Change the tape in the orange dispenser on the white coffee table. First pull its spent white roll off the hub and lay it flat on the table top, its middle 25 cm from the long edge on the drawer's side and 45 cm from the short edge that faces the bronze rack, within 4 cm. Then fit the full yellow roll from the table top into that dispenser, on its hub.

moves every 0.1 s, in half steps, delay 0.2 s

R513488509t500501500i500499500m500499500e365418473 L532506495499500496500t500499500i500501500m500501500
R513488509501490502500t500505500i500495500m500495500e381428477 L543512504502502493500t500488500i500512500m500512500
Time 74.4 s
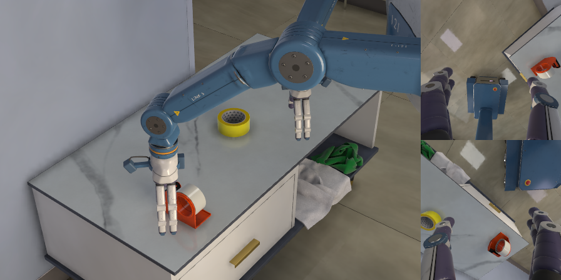C537 R558771630500600500509500400126t500425646i512574647m488574647e602655672 L473751525495600500489500599126t500575645i512426647m488426647e547648506

R505486503497474503500e430460483 L530504504508500498500
R500484508497458505500t500504500i500496500m500496500e445468485 L526496505512498499500t500490500i500511500m500511500
R498482509497442505500t500503501i500498501m500498501e443466483 L524488510517498501500t500493499i500511499m500511499
R496482507498432507500t500514504i500489503m500489503e445470485 L521488515521498502500t500494500i500511500m500511500
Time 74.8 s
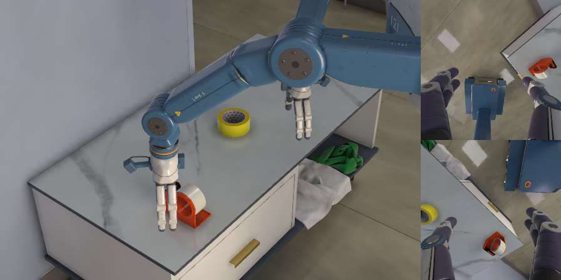C537 R557771629498600499522500402122t500430646i512569647m488569647e594649670 L475751526495600503488496599110t500564646i512437647m488437647e547646506

R493484506498432507500t500504501i500496501m500496501e445468485 L513484521524498503500t500494500i500511500m500511500
R493484506498436507500t500512502i500490502m500490502e443466483 L509478524528498504500t500494500i500512500m500512500
R493482506498436509500t500494498i500505498m500505498 L508474527531496506500t500493500i500511500m500511500
R496482507501436510500t500503500i500498500m500498500 L508474527533496507500t500492500i500505500m500505500
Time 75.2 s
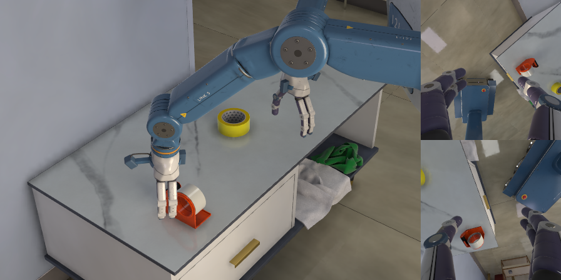C537 R553770629495600496565500424107t500438648i512562649m488562649e593649670 L474748530491598519487480597089t500557646i512450647m488450647e547640505

R498482507501438510500t500492497i500507497m500507497 L508474527533496507500t500491500i500504500m500504500
R495480506501438510500t500494498i500505498m500505498 L506474527533494507500t500491500
R495480506501440510500 L506476527533496507500t500499500i500504500m500504500
R497482505501440510500 L505474530533496507500t500489499i500513499m500513499
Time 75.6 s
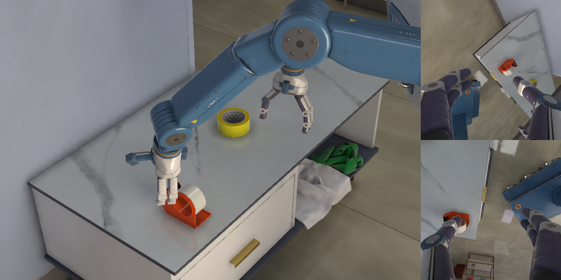C537 R549770628491599493592506462110t500436647i512564648m488564648e593649670 L473743536485591539485458590071t500547646i512458647m488458647e547635502

R497482505503438510500 L507474529533496507500t500497500i500503500m500503500
R497480505503440512500 L508476527531496507500t500484498i500509499m500509499
R497480503504438513500 L505476526533496507500t500502500i500494500m500494500
R497482505504440513500 L506476527531494507500
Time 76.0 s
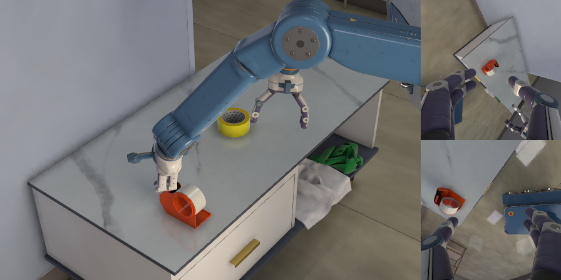C537 R545769626488599489599513507118t500432646i512567646m488567646e591647670 L472738542478578558484438577056t500539645i512466646m488466646e546634500

R495482506504440513500 L506476527531494507500
R495480504504440513500 L506476527531496506500
R497480503504440513500 L506478527533496505500
R497480503505440515500 L506478527531496507500
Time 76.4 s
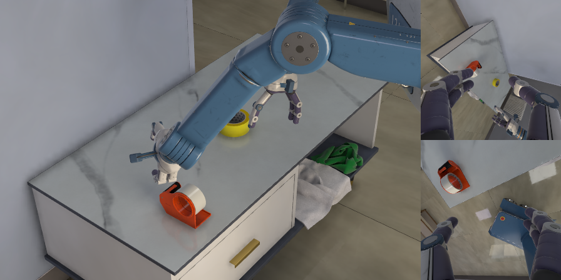C537 R542767625484598485584522550118t500432646i512567646m488567646e590646669 L471734547471562573485422561062t500541645i512461646m488461646e546635499

R495480504507438517500 L506478527529496508500
R496480501508436519500 L505478526529496506500
R496480501507440517500 L505480524526496505500
R497480503507442517500 L506482521524496505500
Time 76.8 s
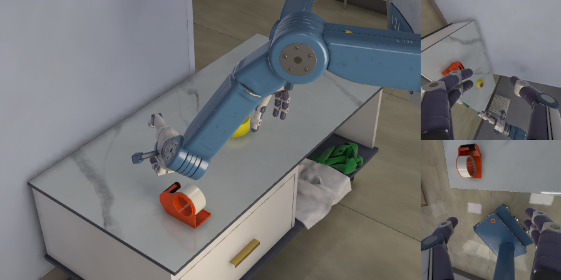C537 R538766623480596481549526583118t500432646i512567646m488567646e589645669 L470729553466543583488410542063t500541645i512461646m488461646e545639498

R497482503507446517500 L506484519520496505500
R502484506506460513500 L508488514516498504500
hold
R511486509
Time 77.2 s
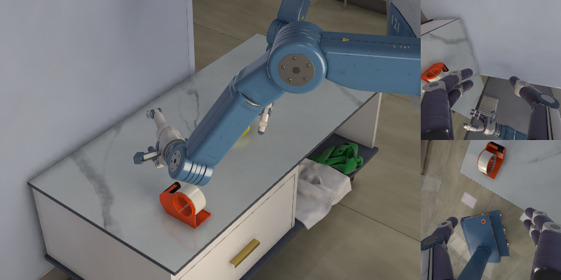C537 R534765621478595477508525596118t500432646i512567646m488567646e587644668 L469726557462528588490404527064t500541645i512461646m488461646e545644498

hold
hold
hold
hold
L509494503
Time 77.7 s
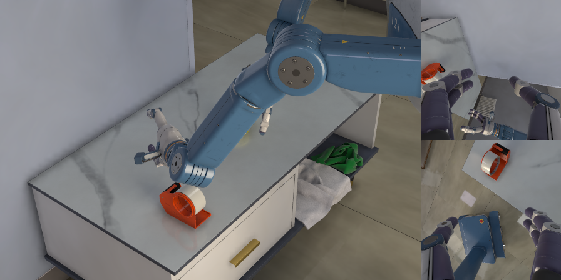C537 R534764621477594476504525597118t500432646i512567646m488567646e586643668 L469726557462526588491404525064t500541645i512461646m488461646e544645498

hold
hold
hold
R509486508502484506500 L508490506504500501500
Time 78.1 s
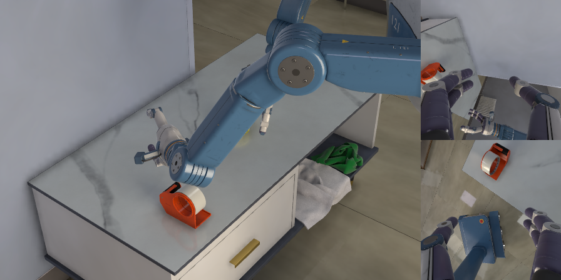C537 R534764621477594476504525597118t500432646i512567646m488567646e586643668 L469726558462526588491404525064t500541645i512461646m488461646e544645498

R504486505505470511500 L507488510511498501500
R504484505505470509500 L508490512511498501500
R506486507504478505500 L509492508509500502500
R507486510501490504500 L508490506
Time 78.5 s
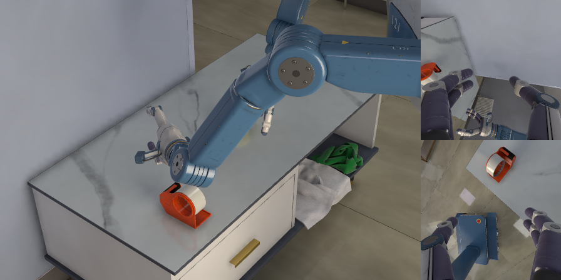C537 R533764620476594475489523597118t500432646i512567646m488567646e585643668 L469725559461522589491403520064t500541645i512461646m488461646e545646498

R511488509
hold
L509496502
hold
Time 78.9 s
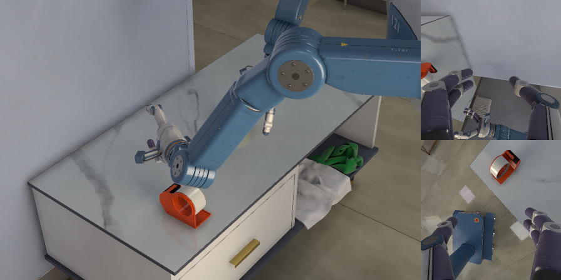C537 R532763620476593474481522596118t500432646i512567646m488567646e585642667 L468724559460520590492402518064t500541645i512461646m488461646e545647498

R509488510501498502500
R504488507497492505500
R496488501491484513500
R484484496487476520500
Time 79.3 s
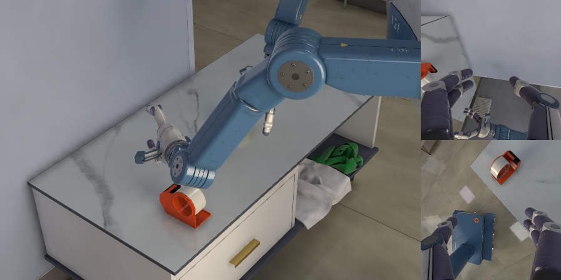C537 R532763619475593473480522595118t500432646i512567646m488567646e585642667 L468724559460520590492402518064t500541645i512461646m488461646e545647498

R474478497486470529500
R464468498482462539500
R459458502483460547500
R450448508485460556500
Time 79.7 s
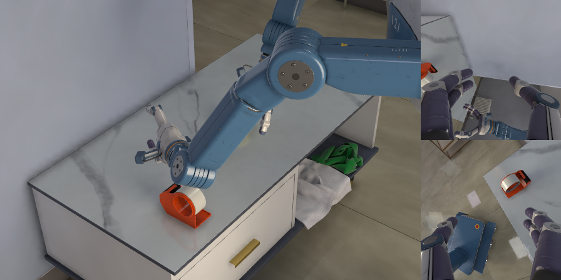C537 R525762616466584459457525587118t500432646i512567646m488567646e581642666 L468724559460520590492402518064t500541645i512461646m488461646e545647498

R442438515491462567500
R441428519497468576500
R442424523503474580500
R448422530505480580500
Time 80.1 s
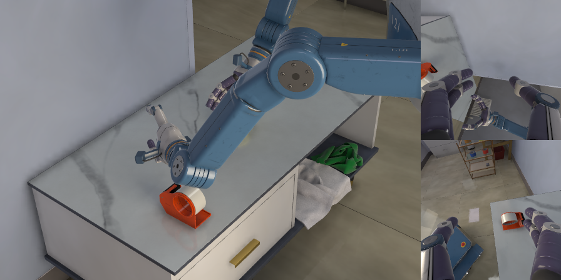C537 R512752616449561439426506567118t500432646i512567646m488567646e577642664 L468724559460520590492402518064t500541645i512461646m488461646e545647498

R457422531508484577500
R469428530509490566500
R478438525510496555500
R489452520508498541500
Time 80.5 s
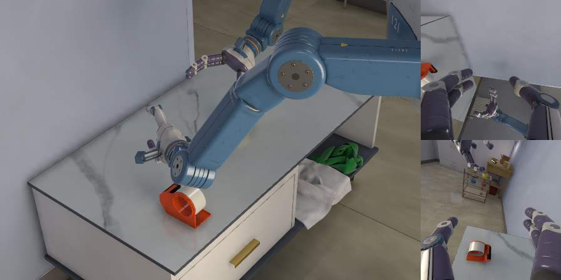C537 R499736621433529431426459554118t500432646i512567646m488567646e573643662 L468724559460520590492402518064t500541645i512461646m488461646e545647498

R498470515505500526500
R503484510
hold
hold
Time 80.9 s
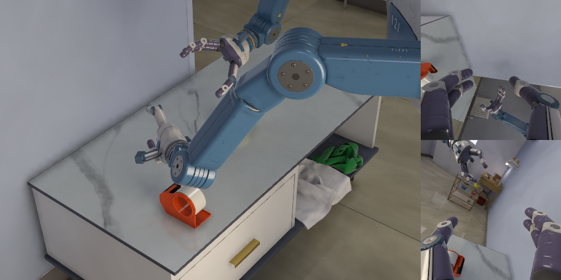C537 R496728624429514431439438550118t500432646i512567646m488567646e571644661 L468724559460520590492402518064t500541645i512461646m488461646e545647498

R506494505
hold
R506494505500500500500
R507498502 L509500502
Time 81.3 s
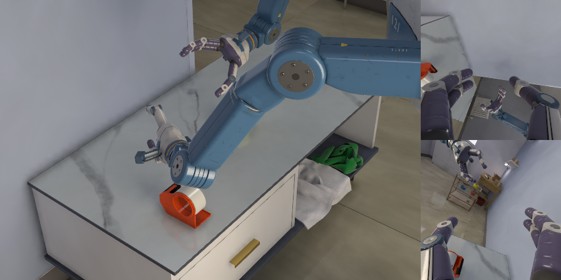C537 R496728624429514431439439550118t500432646i512567646m488567646e571644661 L468724559460520590492402518064t500541645i512461646m488461646e545647498

R507506502e457516473 L509508502e499556488
R506514505e462526476 L509516502e499562488
R506520505e462532476 L509520503e499568488
R506526505e459536474 L509526503e499574488
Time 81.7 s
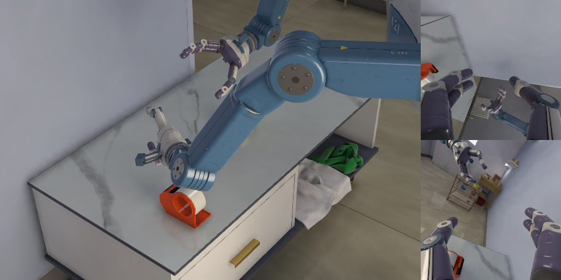C537 R496730624429513431439438550118t500432646i512567646m488567646e570645660 L468726559460520590492402518064t500541645i512461646m488461646e544648498

R507534502e457544473 L509534502e499582488
R505540503e454548470 L507540502e498588486
R505546503e448552465 L507546502e498594486
R505544503e449552467 L509546502e498594486
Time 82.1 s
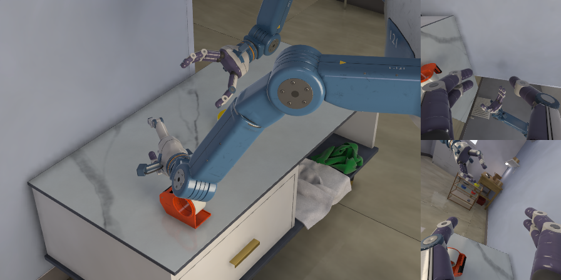C537 R496737624429513431439439550118t500432646i512567646m488567646e570652661 L469734559460520590492402518064t500541645i512461646m488461646e544655498

R505538503e458548471 L509538502e499586488
R505536503e461548474 L509536502e499584488
R507536504e464548475 L509536502e499584488
R507536502e464548475 L509536502e499584488
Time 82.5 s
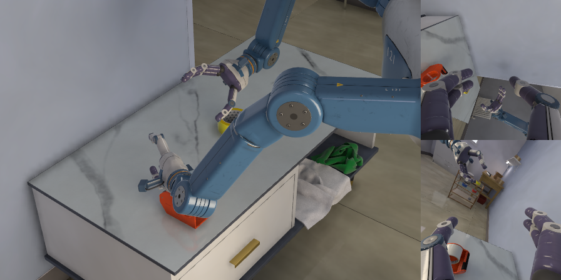C537 R496748624429513431439438550118t500432646i512567646m488567646e568662659 L468744559460520590492402518064t500541645i512461646m488461646e544666498

R505536503e463548473 L507536502e499582490
R505536503e464546475 L507534502e499582490
R505536503e464548475 L509536502e499582490
R505534503e465546475 L509534502e499580490
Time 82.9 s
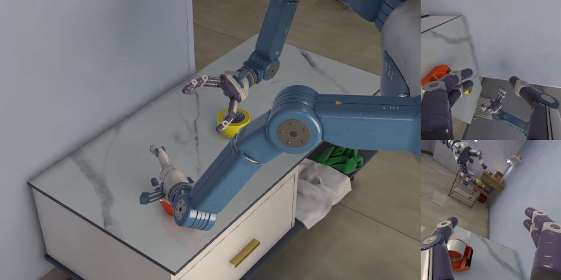C537 R496757624429513431439438550118t500432646i512567646m488567646e568671659 L468754559460520590492402518064t500541645i512461646m488461646e544676498

R505534503e466546477 L509536502e499580490
R505534503e467546479 L507534502e499580490
R505536503e464548475 L509536502e499582490
R505536503e464548475 L509536502e499580490
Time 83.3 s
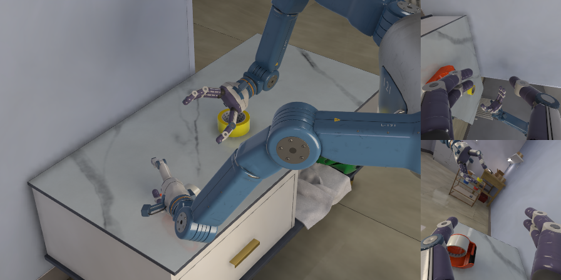C537 R496766624429513431439439550118t500432646i512567646m488567646e568680659 L468762559460520590492402518064t500541645i512461646m488461646e544685498

R505536503e466548477 L509536502e499582490
R504534501e469546478 L507534502e499578490
R504536501e466548477 L507536502e499582490
R505540503e464552475 L507540502e499584490
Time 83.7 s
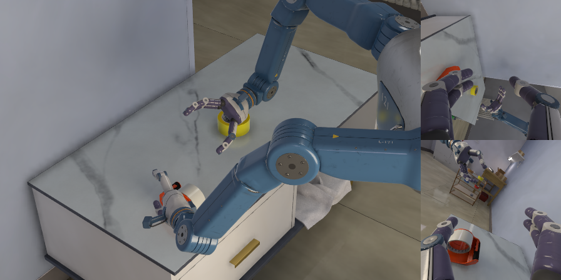C537 R496775624429514431439439550118t500432646i512567646m488567646e567689659 L469771559460520590492402518064t500541645i512461646m488461646e544694498

R505538503e466550477 L506538500e499580490
R505538503e466548477 L508538500e499580490
R505534503e469546478 L509536502e499578490
R504534501e466548477 L507536502e499580490
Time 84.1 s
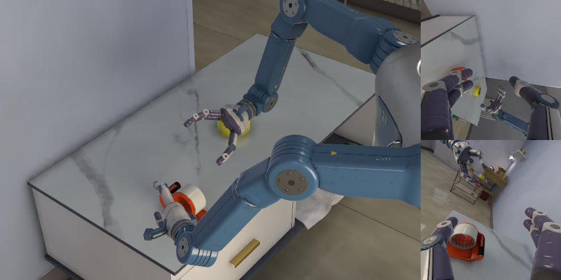C537 R496784624429514431439439550118t500432646i512567646m488567646e567698659 L468781559460520590492402518064t500541645i512461646m488461646e544703498

R504534501e469546478 L507534502e499576490
R503536503e469548478 L508536500e499576490
R503536503e469548478 L509534502e500576492
R505538503e466550477 L507538502e499580490
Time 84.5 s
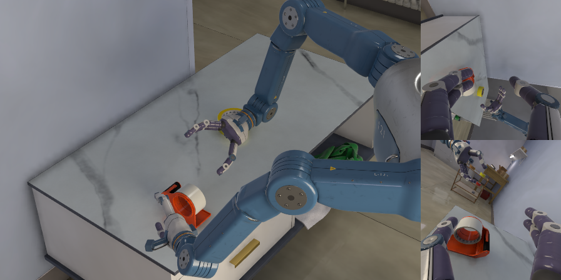C537 R496793624429514431439439550118t500432646i512567646m488567646e567707658 L468790559460520590492402518064t500541645i512461646m488461646e544712498

R504536501e469548478 L507536502e499578490
R504536501e471548479 L506538500e499578490
R505538503e471550479 L506538500e499580490
R505538503e469550480 L506538500e499578490
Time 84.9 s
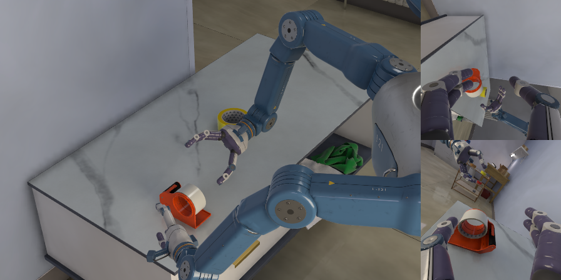C537 R496802624429514431439439550118t500432646i512567646m488567646e567716658 L469798559460520590492402518064t500541645i512461646m488461646e544721498

R502536501e469548480 L507538502e500578492
R502536501e471548479 L507536502e500576492
R504532501e476546482 L506532500e500572492
R505526503e482540489 L506526500e500566492
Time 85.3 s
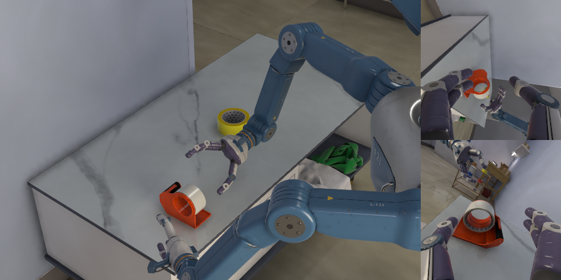C537 R496811624429514431439439550118t500432646i512567646m488567646e567725658 L468808559460520590492402518064t500541645i512461646m488461646e544730497

R505520503e480534487 L506520500e500558494
R505512503e474524483 L507512502
R505504503e469514480 L507506502
hold
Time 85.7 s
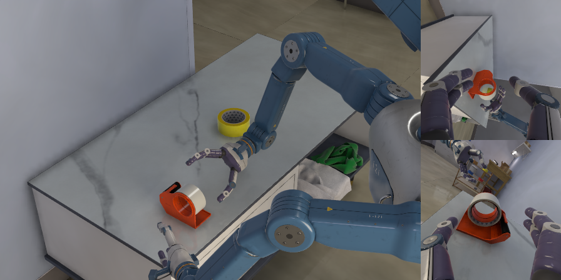C537 R496817624429514431439439550118t500432646i512567646m488567646e569733659 L468814559460520590492402518064t500541645i512461646m488461646e544737498

hold
hold
R493504490t500505500i500495500m500495500
R481512477
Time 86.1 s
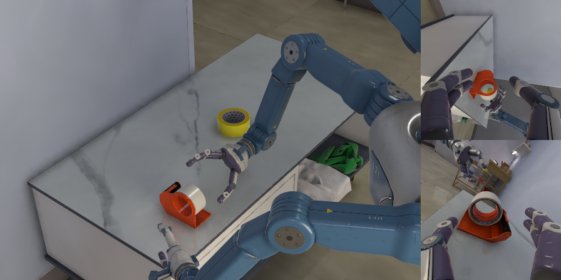C537 R496818624429514431439439550118t500432646i512567646m488567646e569734660 L469815559460520590492402518064t500541645i512461646m488461646e544739498

R471518465t500504500i500495500m500495500
R465520458500498500500t500502500i500495500m500495500
R467512460t500502500i500495500m500495500
R472504462t500502500i500495500m500495500 L506496500
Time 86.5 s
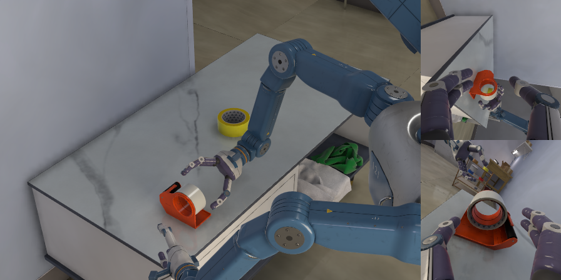C537 R490821618429514431439439550108t500437646i512561647m488561647e560735653 L469815559460520590492402518064t500541645i512461646m488461646e544739498

R479500471t500503500i500495500m500495500
R486498479t500503500i500495500m500495500
R493496492t500504499i500495500m500495500
Rt500504499i500494500m500494500
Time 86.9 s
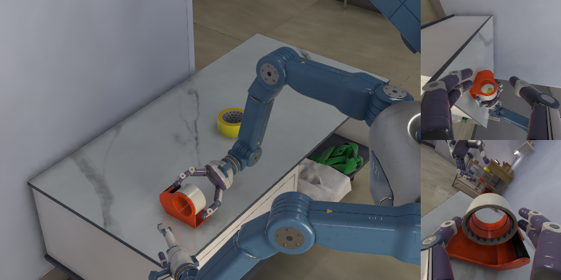C537 R484823610430513430439439550098t500440646i512555646m488555646e551737644 L469815559460520590492402518064t500541645i512461646m488461646e544739498

Rt500504500i500494500m500494500
Rt500504500i500494500m500494500
Rt500504500i500494500m500494500
Rt500504500i500495500m500495500
